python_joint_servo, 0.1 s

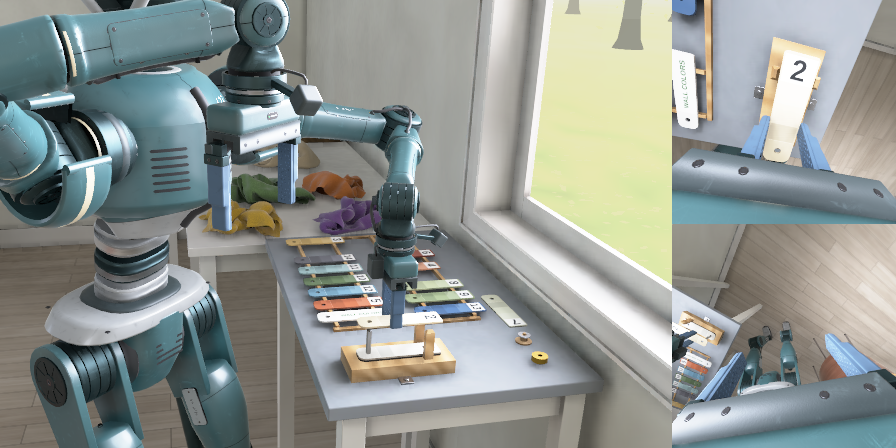R joints 130 45 -100 109 -58 98 -116, 377 -179 412, 0 0 -100, 0 -100 0, 110. L joints 73 59 -94 123 -107 80 110, 360 224 103, 0 0 -100, 70 -71 0, 39. Torso joints 467. Base. Camera 869 -810 668, -49 81 -33, 85 53 3
right.servo_j([2.264, 0.794, -1.753, 1.910, -1.011, 1.713, -2.030])
right.gripper.move(0.110)
left.servo_j([1.279, 1.028, -1.633, 2.138, -1.872, 1.390, 1.918])
left.gripper.move(0.039)
torso.move(0.467)
base.move(0.000, 0.000, 0.000)

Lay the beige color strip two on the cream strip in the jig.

left.servo_j([1.267, 1.024, -1.637, 2.126, -1.884, 1.378, 1.922])
left.gripper.move(0.033)
